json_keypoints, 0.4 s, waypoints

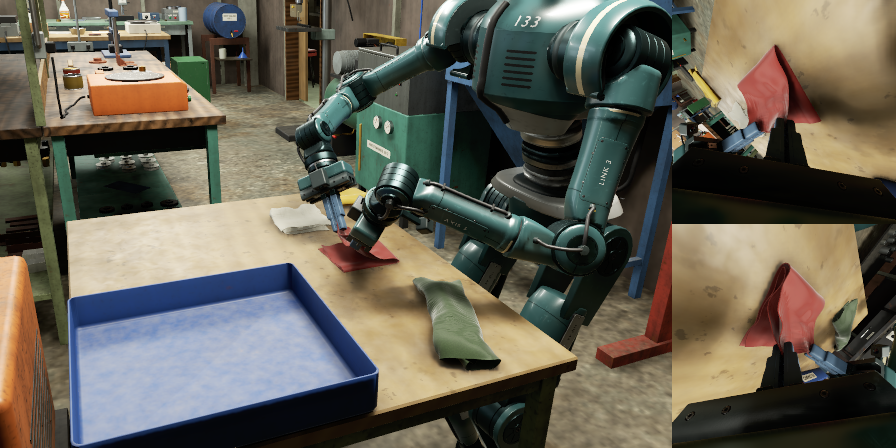R 407 -92 57, -1 67 -74, -71 52 47, 3. L 405 -6 56, -1 -67 -74, 71 52 -48, 3. Base. Camera 873 958 518, -37 -85 -37, -92 40 2
{"right": {"points": [407.9, -172.3, 146.2, 414.9, -98.0, 51.5, 398.6, -86.1, 62.4]}, "left": {"points": [405.4, 75.1, 145.0, 412.8, 0.2, 50.8, 396.8, -11.4, 61.6]}, "base": [0.0, 0.0, 0.000]}

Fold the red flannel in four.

{"right": {"points": [411.1, -172.9, 142.4, 416.6, -98.6, 47.6, 400.2, -86.5, 59.0]}, "left": {"points": [408.7, 75.2, 142.2, 415.2, 0.6, 47.7, 399.0, -11.5, 59.1]}, "base": [0.2, 0.0, 0.000]}
